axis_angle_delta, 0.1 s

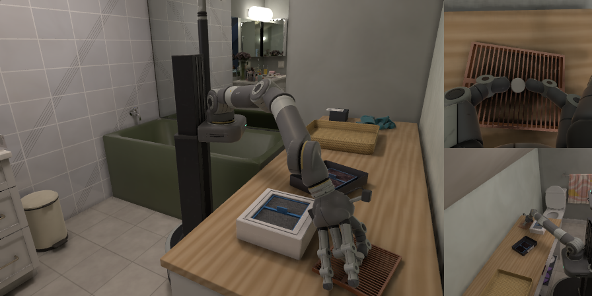R 567 -750 20, 50 -35 -79, -48 -87 8, 25, tips 0 -26 158, 30 125 157, 0 22 160, -30 124 157. Base. Camera 380 -1366 509, -22 92 -33, 98 22 -3

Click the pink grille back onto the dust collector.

position: 0.0 -0.1 -0.1; rotation: -0.70 0.71 -0.04 0.2; gripper: 1.7; thumb: 0.0 0.3 0.0; index: 0.0 0.0 0.0; middle: 0.0 -0.6 0.0; ring: 0.0 0.0 0.1
base: 0.0 0.0 0.0
